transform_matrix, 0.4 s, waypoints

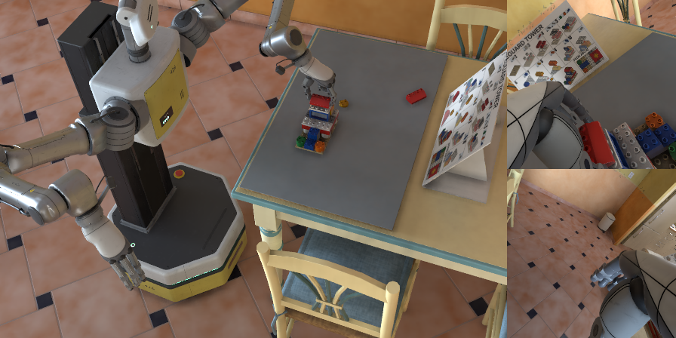R 371 -622 284, 0 0 -100, 90 -43 0, 104, tips 9 -10 133, 25 112 135, 7 113 135, -11 113 131. L 567 190 144, 1 1 -100, -100 -5 -1, 38, tips 13 -14 134, 17 -87 135, 7 -48 68, -11 -47 60. Base. Camera 1070 -1174 1608, -31 55 -78, 91 41 -7
right matrix: 0.429 0.903 -0.002 0.371 0.903 -0.429 0.000 -0.622 0.000 -0.002 -1.000 0.284; gripper: 0.104; thumb: 0.009 -0.010 0.133; index: 0.025 0.112 0.135; middle: 0.007 0.113 0.135; ring: -0.011 0.113 0.131
left matrix: 0.051 -0.999 0.008 0.567 -0.999 -0.051 0.008 0.190 -0.007 -0.008 -1.000 0.144; gripper: 0.038; thumb: 0.013 -0.014 0.134; index: 0.017 -0.087 0.135; middle: 0.007 -0.048 0.068; ring: -0.011 -0.047 0.060
base: 0.000 0.000 0.000

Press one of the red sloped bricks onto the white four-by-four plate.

right matrix: 0.429 0.903 -0.001 0.371 0.903 -0.429 0.000 -0.621 -0.001 -0.001 -1.000 0.284
left matrix: 0.049 -0.999 0.008 0.566 -0.999 -0.049 0.008 0.191 -0.007 -0.008 -1.000 0.139; gripper: 0.023; thumb: 0.016 -0.049 0.126; index: 0.020 -0.053 0.127; ring: -0.011 -0.046 0.060
